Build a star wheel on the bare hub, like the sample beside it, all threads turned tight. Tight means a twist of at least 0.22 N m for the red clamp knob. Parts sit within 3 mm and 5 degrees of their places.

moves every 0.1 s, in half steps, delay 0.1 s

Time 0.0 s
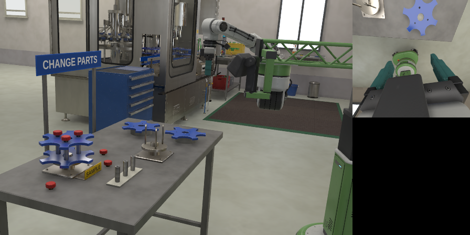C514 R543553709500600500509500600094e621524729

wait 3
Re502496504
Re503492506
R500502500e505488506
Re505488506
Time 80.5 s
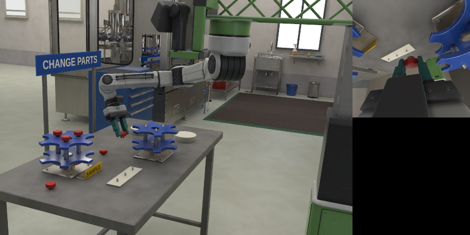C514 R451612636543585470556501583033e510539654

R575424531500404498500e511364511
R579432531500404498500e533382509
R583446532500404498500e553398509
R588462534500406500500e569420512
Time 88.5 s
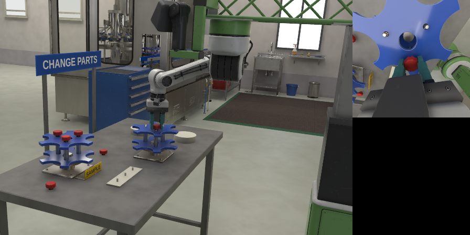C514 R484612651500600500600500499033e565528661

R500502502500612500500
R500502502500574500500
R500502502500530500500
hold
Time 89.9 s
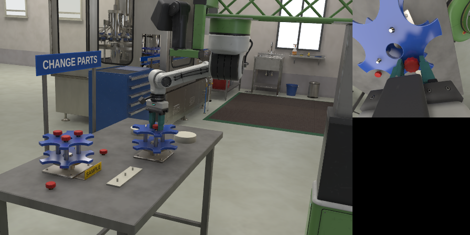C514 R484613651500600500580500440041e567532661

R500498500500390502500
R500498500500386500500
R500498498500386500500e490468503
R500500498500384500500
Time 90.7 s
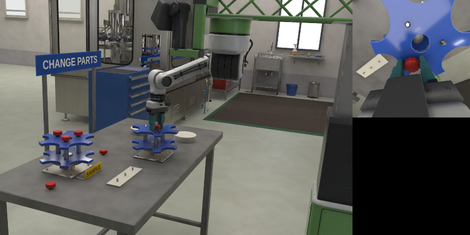C514 R484613651500600499562500578041e563522661

R500500500500384500500e492476501
R502498500500384500500
R500498500500384500500e488476499
R500500500500386500500
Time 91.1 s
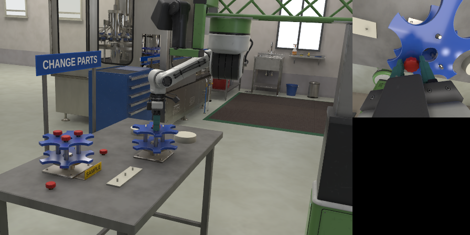C514 R484612651501600500473501596041e560516661

R500498500500384500500e492478499
R500498500500384500500
R500500500500384500500e490478499
R500500500500384500500
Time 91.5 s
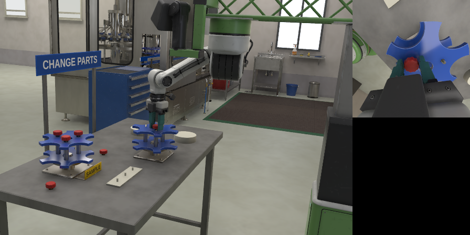C514 R484612651501600500410501544041e558512661

R500498500500384500500e488476497
R502500500500386500500
R500500500500386500500
R500498500500384500500e490482497
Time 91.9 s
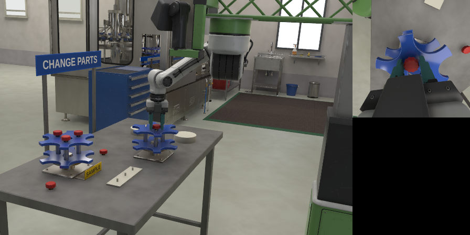C514 R484612651501600500407501464041e556508661

R500498500498384500500
R502500500500390500500e492482497
R500500500500426500500
R500498498500468500500
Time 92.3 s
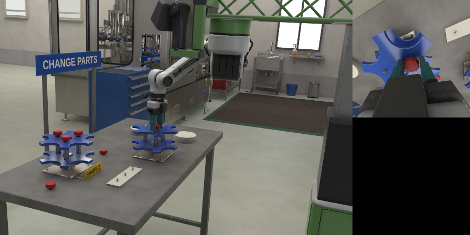C514 R484612651500600501460501408041e554505660

R500498500
hold
R500500500
R500500500500502500460
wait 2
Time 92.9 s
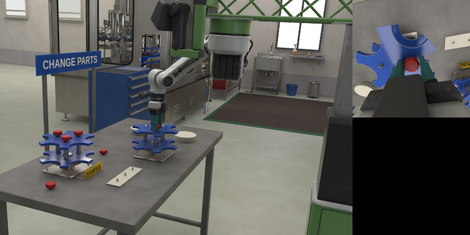C514 R484612651500600500466500406041e554505660

hold
hold
hold
R500500500500520500500
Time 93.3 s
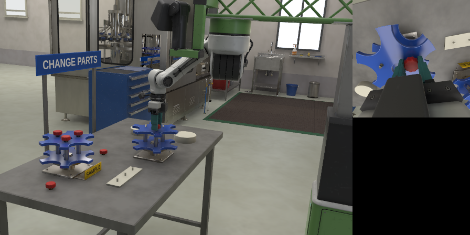C514 R484612651500600500466500406033e554505660

R500500500500564500500
R500500500500600500500e508514503
R500500500500614500500
R500500500500616500500e510518503
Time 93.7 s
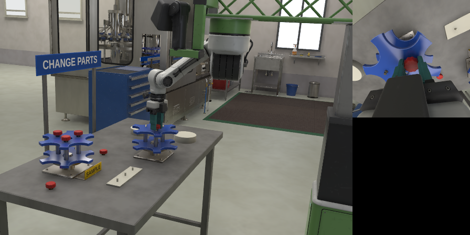C514 R484612651500600500432500426033e555507660

R500500500500616500500
R500500500500616500500e508516501
R500500500500616500500
R500500500500616500500
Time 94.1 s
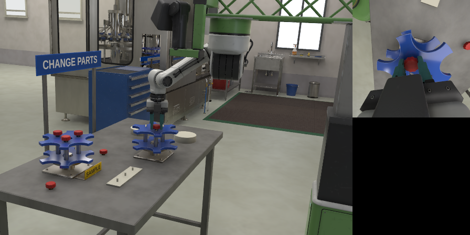C514 R484612651500600500400500501033e557510661

R500500500500616500500e506516501
R500500500500616500500
R500500500500616500500
R500500500500616500500e510522501
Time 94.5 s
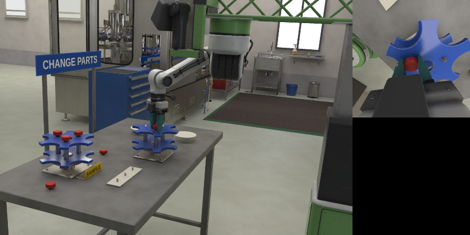C514 R484612651500600500442500582033e560515661

R500500500500616500500
R500500500500616500500
R500500500500616500500e506520499
R500500500500616500500
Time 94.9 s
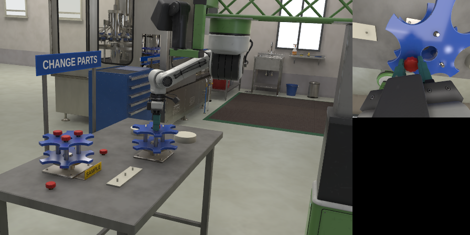C514 R484612651500600500522500598033e562520661

R500500500500616500500
R500500500500616500500e506524499
R500500500500616500500
R500500500500614500500
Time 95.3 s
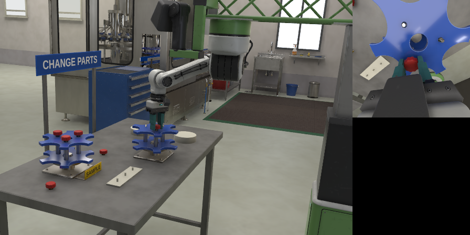C514 R484612651500600500587500549033e564525661

R500500500500616500500e506524499
R500500500500616500500
R500500500500616500500
R500500500500594500500
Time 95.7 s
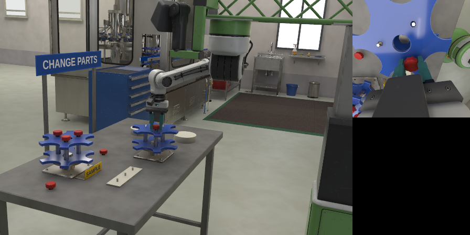C514 R484612651500600500595500468033e566531661

R500500500500552500500e500512498
hold
hold
hold
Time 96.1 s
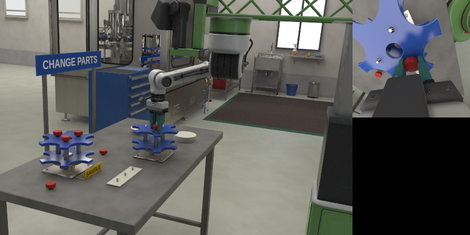C514 R484612651500600500579500439033e567533661

R500500500500500500510
R500500500500500500508
hold
hold
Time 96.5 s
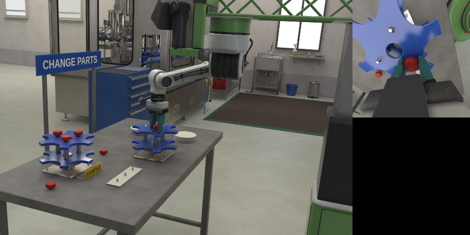C514 R484613651500600500579500439041e567533661

R500500500500494500500
R500500500500458500500
R500498500500414500500e492478503
R500498498500390500500
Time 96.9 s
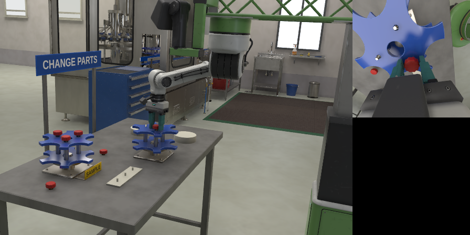C514 R484613651500600500590500456041e566532661

R502500498500384500500e492468503
R500500500498384500500
R500498500500384500500e486468501
R500498500500384500500
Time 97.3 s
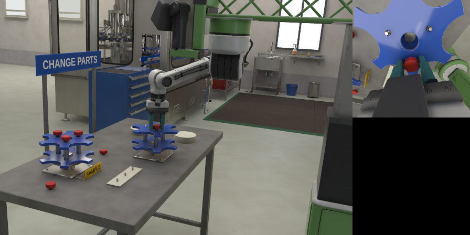C514 R484613651500600500589500546041e564524661

R500498500500384500500
R500500500500386500500e490476501
R500500500500386500500
R502500500500384500500
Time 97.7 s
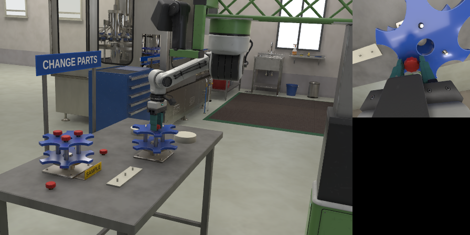C514 R484613651500600500535500594041e563521661

R500500500500384500500e486476499
R500500500500384500500
R500498500500384500500
R500498500500384500500e490478499
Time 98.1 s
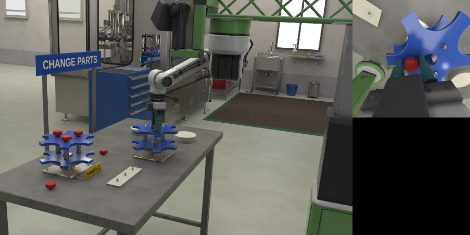C514 R484613651500600500454500589041e560516661

R500498500500384500500
R502500500500384500500e486478497
R502500500500384500500
R500498500500384500500
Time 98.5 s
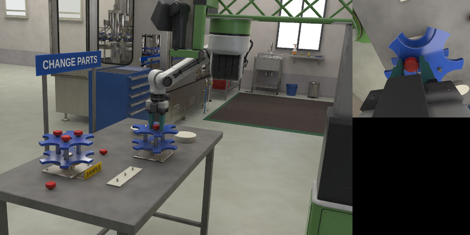C514 R484613651501600500401501514041e557511661

R500498498500386500500e492484499
R500500500500386500500e486476497
R500500500500384500500
R500500500500384500500
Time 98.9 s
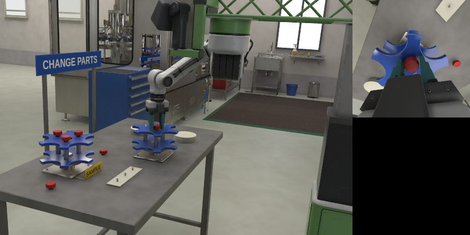C514 R484613651501600500423501436041e555507660

R500498500500390502500
R500498500500426500500e496488498
R500500500500470500500
R500500500500494500500
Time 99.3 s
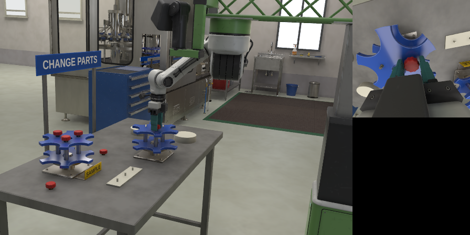C514 R484612651500600501466501406041e554505660

hold
hold
R500500498500500500460
hold
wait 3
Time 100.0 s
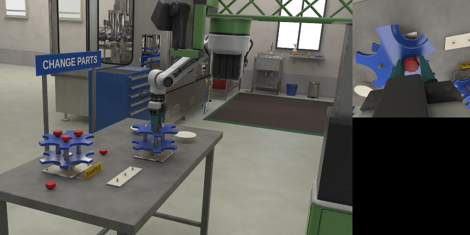C514 R484613651500600501467501406036e554505660

R500498500
hold
hold
R500498500500522500500
R500498500500566500500e506508501
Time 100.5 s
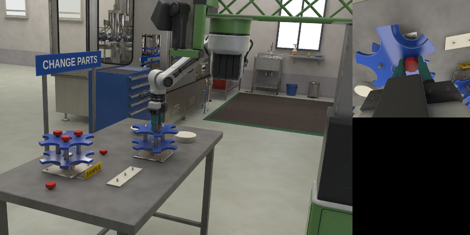C514 R484613651500600501465501406033e554505660

R500498500500600500500
R500498500500612500500e506512501
R500498500500616500500
R500498500500616500500
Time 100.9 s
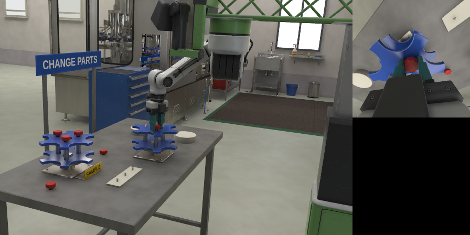C514 R484613651501600500413501451033e556508661

R500498500500616500500e512518503
R500498500500616500500
R500498500500616500500e508514501
R500498500500616500500
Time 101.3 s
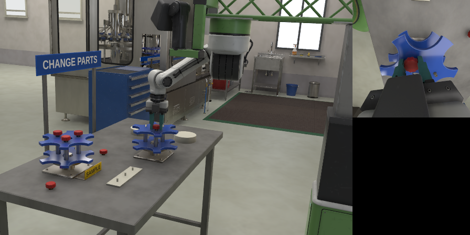C514 R484613651501600500405501532033e558512661

R500500500500616500500
R500500500500616500500e508520501
R500500500500616500500
R500500500500616500500
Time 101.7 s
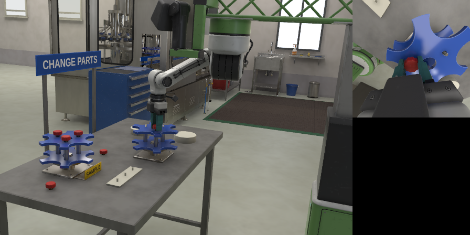C514 R484613651500600500451501587033e560515661

R500500500500616500500e512518501
R500500500500616500500
R500500500500616500500
R500500500500616500500e510524499
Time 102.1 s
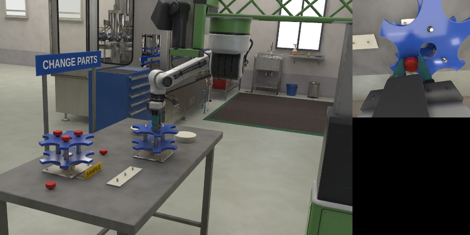C514 R484613651500600499542501591033e563522661

R500500500500616500500
R500500500500616500500
R500500500500616500500e508526499
R500500500500616500500
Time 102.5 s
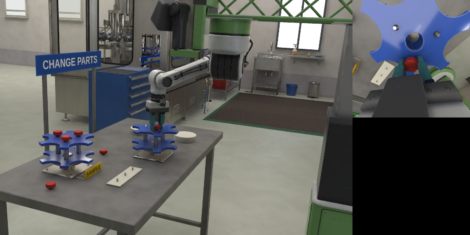C514 R484613651499600500595501530033e565527661

R500500500500616500500e504526498
R500500500500616500500
R500500500500594500500
R500500500500550500500e502508500
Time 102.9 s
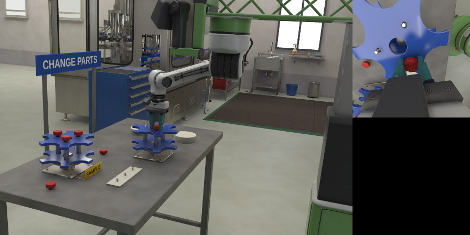C514 R484613651499600500587501450033e567533660

hold
R500500500500502500500
hold
R500500500500500500510
R500500500500500500508
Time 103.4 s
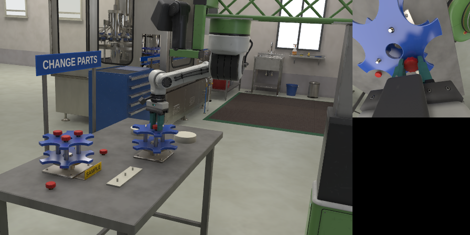C514 R484613651499600500579501439033e567532661

hold
hold
hold
hold
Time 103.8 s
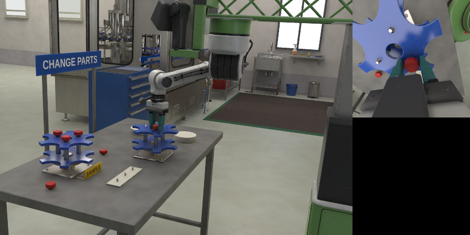C514 R484613651499600500579501439040e567532661

R500498500500494500500
R500498500500458500500
R500498498500414500500
R500500498500390500500e492472503
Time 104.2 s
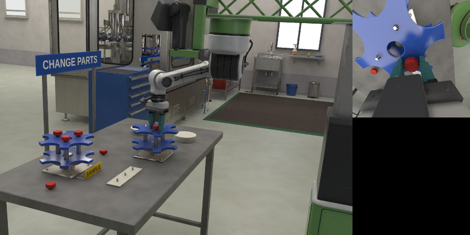C514 R484613651499600500594501465041e566531661

R500500500500386500500
R500500500500384500500
R500498500500384500500e486470501
R502498500500384500500
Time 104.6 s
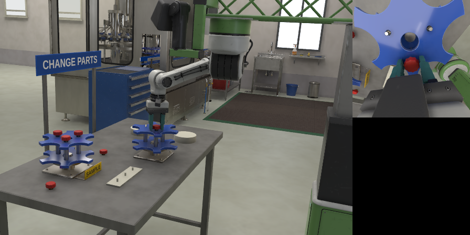C514 R484613651499600500589501546041e564525661

R500498500500384500500
R500500500500384500500e490474501
R500500500500386500500
R500500500500386500500
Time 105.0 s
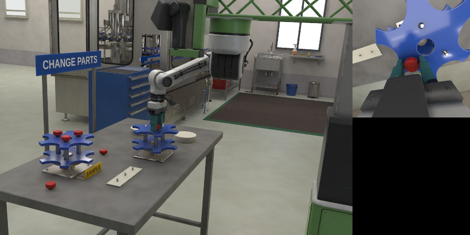C514 R484613651500600499525501597041e562520661

R500500500500384500500e484476500
R502498500500384500500
R502498500500384500500
R500500500500384500500e488478499
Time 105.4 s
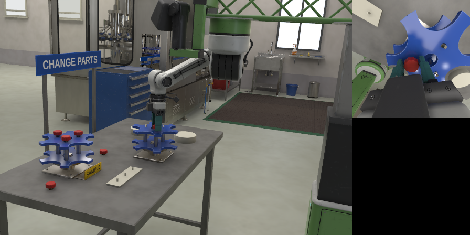C514 R484613651500600499445501583041e560515661

R498500500500384500500
R500498500500384500500
R502498500500384500500e488478497
R502500500500384502500
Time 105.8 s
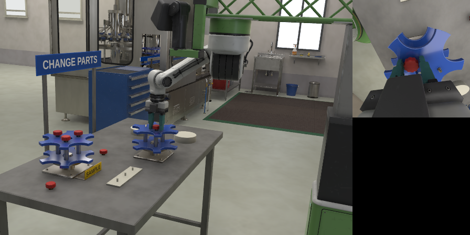C514 R484613651501600500401501514041e557511661

R500500500500384502500
R500498500500386500500e488480497
R500498500500386500500
R500500500500384500500
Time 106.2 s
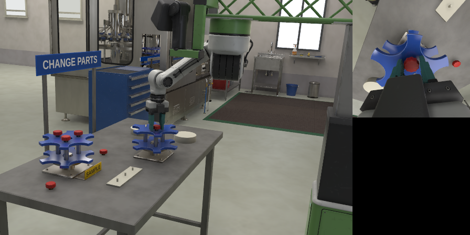C514 R484613651500600500423500437041e555507660

R500500500500388500500e488482497
R500498500500426500500
R500498500500470500500
R500500500
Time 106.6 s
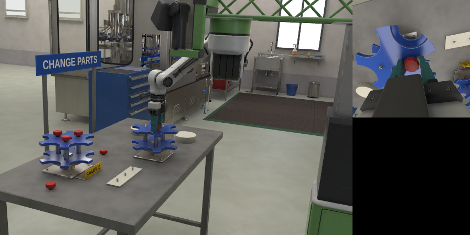C514 R484613651500600500467500406041e553504660

hold
hold
R500498500500500500460
hold
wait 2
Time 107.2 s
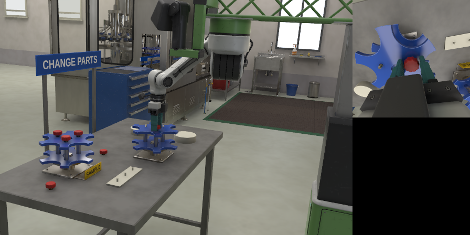C514 R484613651500600500467500406034e553504660

hold
hold
R500500500500522500500
R500500500500566500500
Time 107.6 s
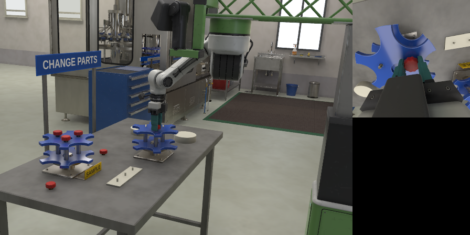C514 R484613651500600500465500406033e554505660

R500500500500600500500e510514503
R500500500500614500500
R500500500500616500500
R500500500500616500500e512518503
